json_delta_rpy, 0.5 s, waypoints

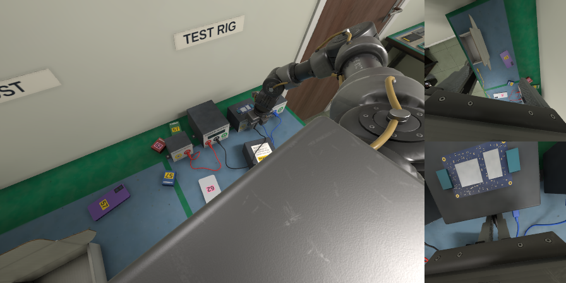R 428 -550 44, 15 -2 -99, -16 -99 0, 10. L 479 280 482, 0 0 -100, 76 -65 0, 110. Base. Camera 104 -43 770, 43 -34 -84, -62 -79 0

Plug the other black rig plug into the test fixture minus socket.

{"right": {"position": {"x": 18.6, "y": -2.3, "z": -0.9}, "rotation": {"roll": -0.1, "pitch": -0.6, "yaw": -0.1}, "grip": 0.00}, "left": {"position": {"x": 0.8, "y": -0.1, "z": -0.7}, "rotation": {"roll": 0.0, "pitch": 0.1, "yaw": 0.0}}, "base": {"forward": -0.1, "left": 0.0, "turn_left": 0.0}}
